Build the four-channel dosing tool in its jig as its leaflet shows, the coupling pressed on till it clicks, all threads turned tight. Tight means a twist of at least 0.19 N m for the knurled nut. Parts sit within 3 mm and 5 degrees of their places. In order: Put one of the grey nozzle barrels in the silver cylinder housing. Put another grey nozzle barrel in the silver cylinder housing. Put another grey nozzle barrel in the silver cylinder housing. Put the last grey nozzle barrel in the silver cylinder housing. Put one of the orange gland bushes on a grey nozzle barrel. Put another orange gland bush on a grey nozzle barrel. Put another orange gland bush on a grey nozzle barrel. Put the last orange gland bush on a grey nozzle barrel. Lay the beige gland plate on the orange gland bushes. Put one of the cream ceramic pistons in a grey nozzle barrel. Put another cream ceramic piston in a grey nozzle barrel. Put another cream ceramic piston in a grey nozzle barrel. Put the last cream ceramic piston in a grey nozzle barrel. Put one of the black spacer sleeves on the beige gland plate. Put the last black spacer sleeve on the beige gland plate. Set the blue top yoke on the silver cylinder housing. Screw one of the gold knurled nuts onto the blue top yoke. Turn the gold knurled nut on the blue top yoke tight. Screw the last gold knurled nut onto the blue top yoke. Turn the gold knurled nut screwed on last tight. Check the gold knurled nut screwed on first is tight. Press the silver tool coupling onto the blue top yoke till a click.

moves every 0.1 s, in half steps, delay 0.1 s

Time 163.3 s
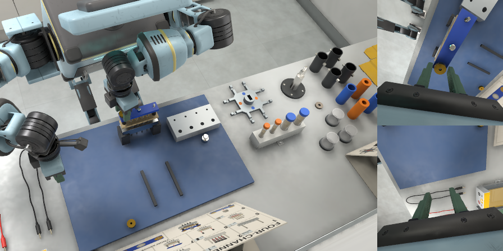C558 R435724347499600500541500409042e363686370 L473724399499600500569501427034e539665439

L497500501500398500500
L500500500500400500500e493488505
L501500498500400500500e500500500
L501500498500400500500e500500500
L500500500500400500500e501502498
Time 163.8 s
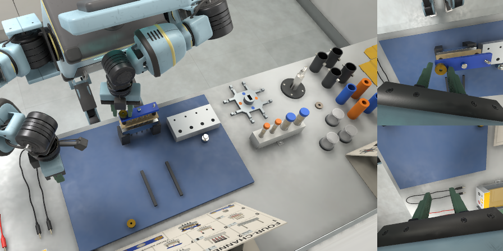C558 R435724347499600500541500409042e363686370 L473724399499600500599501514034e537660442

L499500502501400498500
L500500500500398500500e497498501
L500498500500398500500e500500500
L502500501500400500500e503504499
L500500500500406500500
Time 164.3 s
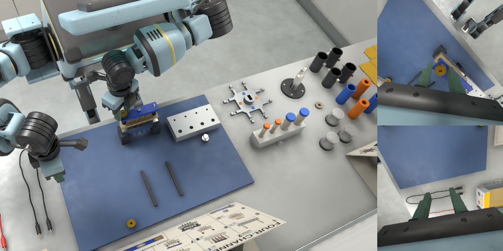C558 R435724347499600500541500409042e363686370 L473724399499600500547500588034e536659442

L500500500500440500500
hold
hold
hold
L500502500500500500466
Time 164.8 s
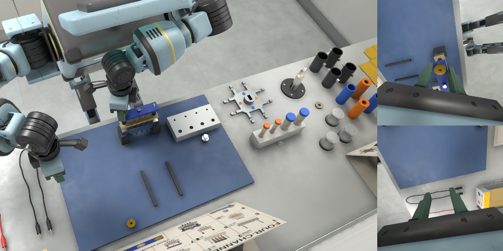C558 R435724347499600500541500409042e363687370 L473724399499600500504500600034e536658443

hold
hold
hold
L500500500502524501500e513528484
L500502500500566500500e523550474
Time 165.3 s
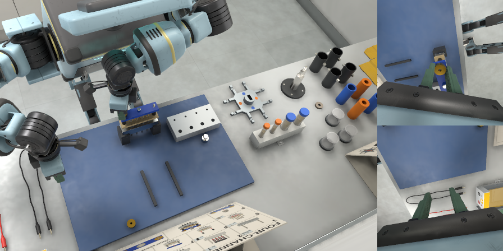C558 R435724347499600500541500409042e363687370 L473724399499600500506500600025e536658443

L501502498500594500500
L501502498500604500500
L500502500500606500500
L500502500500606500500
L501502498500606500500
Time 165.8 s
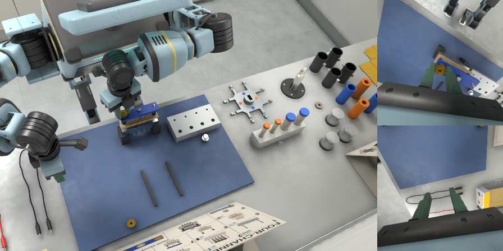C558 R435724347499600500541500409042e363686370 L473724399500600500581500559025e540669438

L499502497500606500500
L498502499500606500500e503522490
L498502499500606500500e501514494
L498502499500608500500
L498502499500606500500
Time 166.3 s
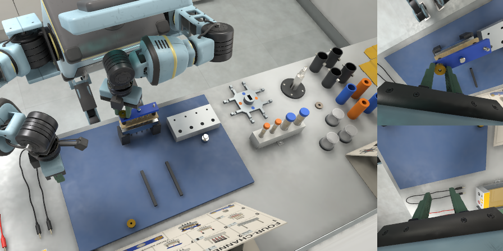C558 R435724347499600500541500409042e363686370 L473724399500600500594500466025e541675435

L498502499502606501500
L498502499502606501500e502524492
L498502499499606502500
L498502499499606502500
L498502499502608501500
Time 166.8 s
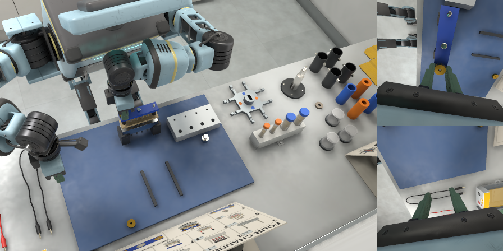C558 R435724347499600500541500409042e363686370 L473724399500600500524500403025e542682433

L498502499502606501500e499508497
L497502501500606500500
L497502501500606500500e501492503
L497502501502606501500e497492501
L498504499502606501500
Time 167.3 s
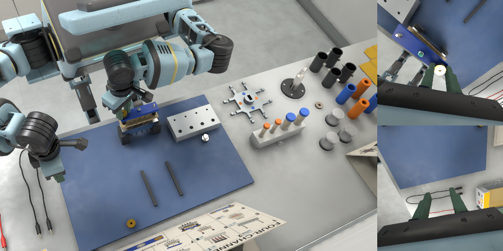C558 R435724347499600500541500409042e363686370 L473724399500600500433499426025e542684432

L497502501502606501500e500500500
L499502502500606500500e501494503
L499504502500606500500
L499504502500606500500e500500500
L500504500502606501500e501492503
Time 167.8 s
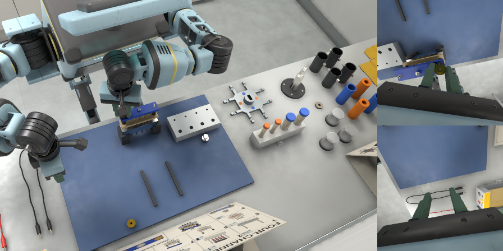C558 R435724347499600500541500409042e363687370 L473724399500600500401500514025e541684432

L500504500502606501500
L502504501500582500500
L502504501500542500500
hold
hold
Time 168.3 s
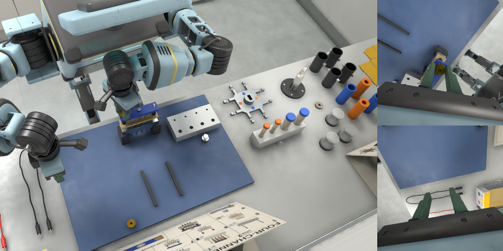C558 R435724347499600500541500409042e363686370 L473724399499600500432500573025e541685431

L502504501500500500510
hold
hold
hold
L500498500500492500500
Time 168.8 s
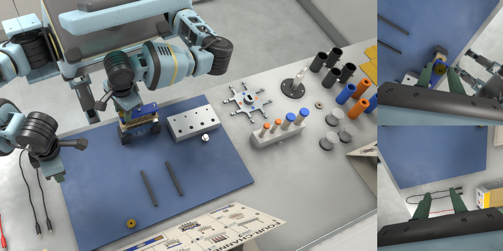C558 R435724347499600500541500409042e363686370 L473725399499600500432500573035e542685431

L500498500500454500500
L500500500500414500500
L500500500500396500500e500472509
L500498500500394500500
L500498500500394500500
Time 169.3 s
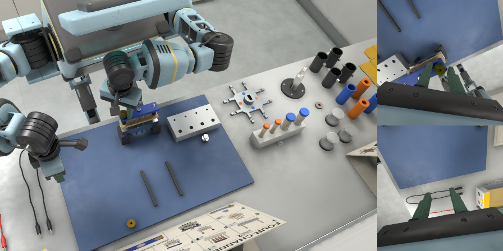C558 R435724347499600500541500409042e363686370 L473725399500600500402500520035e542682432

L500500500502394501500
L498500499500392500500e497472510
L500500500500392500500
L500500500500394500500
L500500500500394500500e496472512
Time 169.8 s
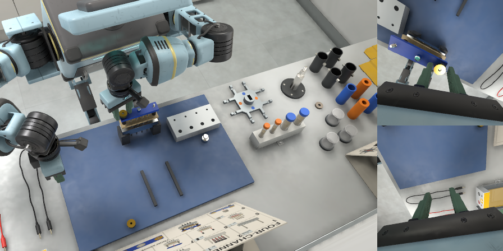C558 R435724347499600500541500409042e363686370 L473725399499600500430500429035e541675435

L500500500500392500500
L500498500500392500500
L500500500500394500500e490466515
L500500500500394500500
L497500501500394500500
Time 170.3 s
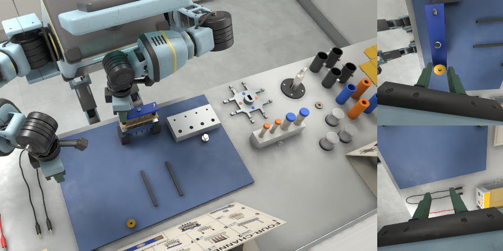C558 R435724347499600500541500409042e363686370 L473725399499600500521500402035e540667438

L499500502500392500500
L500500500500392500500e484462518
L500500500500394500500
L498498499500396500500e487476511
L500500500500398500500e493488505
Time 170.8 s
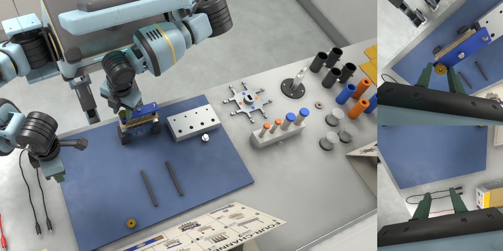C558 R435724347499600500541500409042e363686370 L473725399499600500593501464035e536658443

L500500500500398500500e497498501
L500500500501398498500e496496503
L500500500500398500500e498500499
L500500500500398500500e499498502
L500500500500398500500e500500500
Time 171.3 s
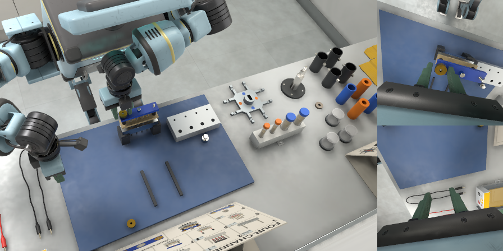C558 R435724347499600500541500409042e363686370 L473725399499600500583501555035e535657443

L500500500500398500500e501502498
L500500500500398500500
L500500500500398500500e488484510
L498498499500420500500e493492505
L500500500502460501500
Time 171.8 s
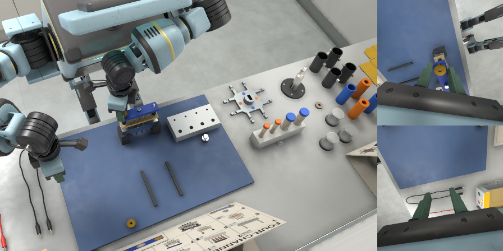C558 R435724347499600500541500409042e363686370 L473725399499600500505500600035e534655445

hold
hold
hold
L500500500500500500465
hold
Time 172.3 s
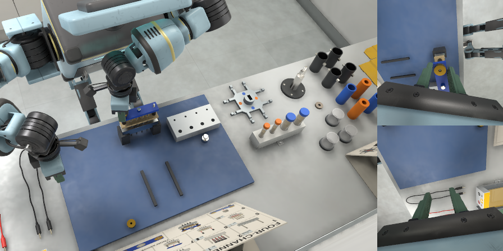C558 R435724347499600500541500409042e363686370 L473725399499600500496500600032e534655445

hold
hold
L500500500500524500500e515524485
L500502500500566500500e534562466
L501502498500596500500
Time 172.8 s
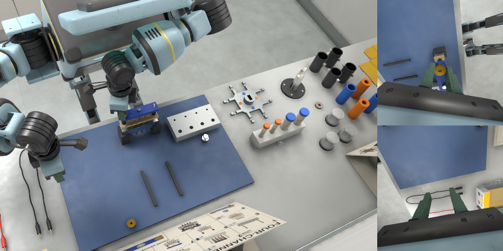C558 R435724347499600500541500409042e363686370 L473725399499600500509500600024e535657443

L501502498500604500500
L501502498499606502500
L501502498499608502500
L501502498499608502500
L500502500499606502500
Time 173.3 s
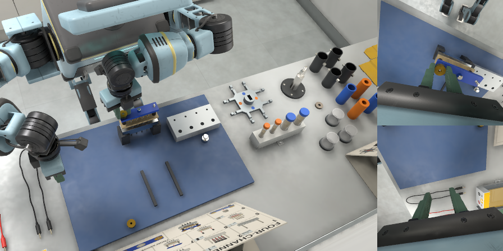C558 R435724347499600500541500409042e363686370 L473725399499600501587500549024e540669437

L498502499499606502500
L498502499499606502500e502520492
L498502499500606500500
L498502499500606500500
L498502499499606502500
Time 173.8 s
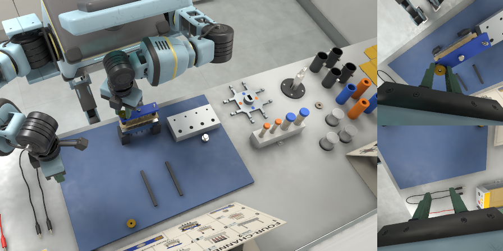C558 R435724347499600500541500409042e363687370 L473725399500600500589500454024e541676435

L498502499499608502500e502522492
L496504498499608502500
L496502498500606500500
L496504498502606501500
L496504498502606501500e498516495
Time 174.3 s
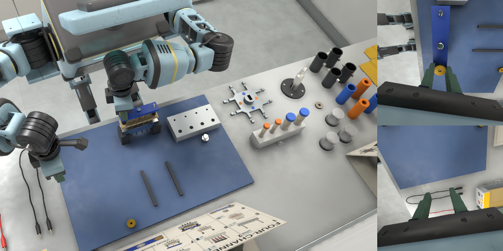C558 R435724347499600500541500409042e363686370 L474725399500600500511500401024e542683432

Re499494502 L497504501501608503500e501494503
L497504501501608503500
L497504501500606500500
L497504501500606500500e497508496
L497504501500608500500
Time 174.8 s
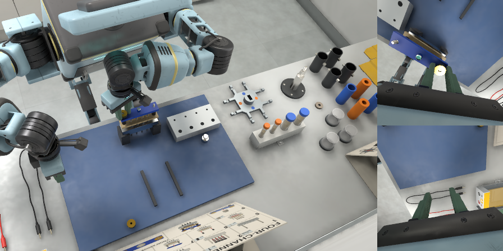C558 R435724347499600500541500409042e363686370 L473725399499600500423499436024e542685432

L497504501502608501500e501492503
L499504502502606501500
L499504502500606500500e500500500
L499504502500608500500e501494503
L500504500500608500500e501494503
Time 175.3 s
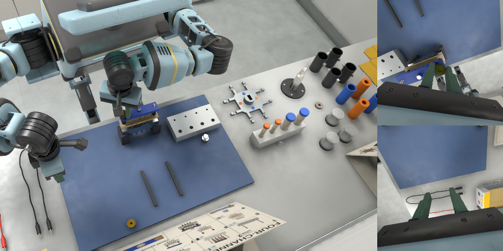C558 R435724347499600500541500409042e363686370 L473725399499600500404499529024e542685431

L502504501500584500500
L502504501500540500500
hold
hold
R500500500500500500497 L502504501500500500514
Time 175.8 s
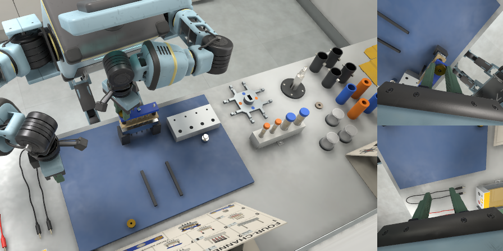C558 R435724347499600500541500409042e363686370 L473725399499600500429500570024e542685432

hold
hold
hold
R503502499 L500494500500498500500
R518512491500494500500 L503474499500492500500
R539522482500486500500 L506452501500486500500
